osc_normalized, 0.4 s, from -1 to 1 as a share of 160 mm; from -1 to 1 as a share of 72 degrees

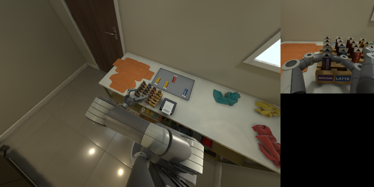R 410 393 907, 98 -21 -1, -21 -98 0, 23, tips 0 -25 157, 30 113 166, 0 21 160, -30 112 166. Base. Camera 1 185 1658, 45 21 -87, 41 -91 0

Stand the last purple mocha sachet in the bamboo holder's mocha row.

[-0.068, 0.014, 0.061, 0.004, -0.002, -0.003, 0.61, 0.000, -0.033, 0.005, 0.000, 0.000, 0.000, 0.000, 0.036, 0.005, 0.000, 0.000, 0.000, 0.000, 0.000, 0.000]
